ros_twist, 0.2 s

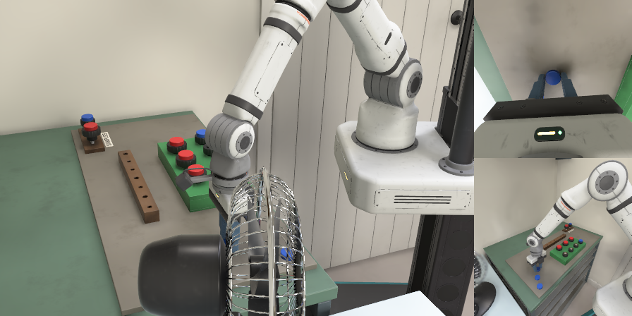R 445 386 28, 0 1 -100, 37 -93 -1, 31. Camera 423 1285 658, 1 -89 -45, -100 -1 1

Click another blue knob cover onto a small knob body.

twist: {linear: {x: 0.001, y: -0.010, z: 0.068}, angular: {x: 0.00, y: 0.00, z: 0.00}}
gripper: {position: 0.019}
